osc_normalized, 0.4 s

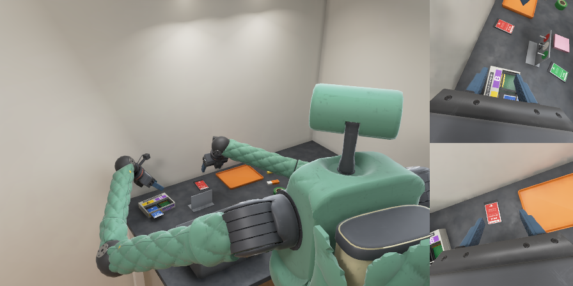R 978 74 116, 54 7 -84, 10 -99 -1, 76. L 928 352 109, 20 -65 -74, -95 -30 1, 58. Base. Camera -660 577 1150, 84 -27 -46, -31 -95 -2

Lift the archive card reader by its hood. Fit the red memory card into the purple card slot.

[0.106, 0.161, -0.332, -0.041, 0.071, 0.021, -0.30, 0.098, 0.085, -0.191, 0.055, 0.014, -0.030, -0.05, 0.000, 0.000, 0.000]
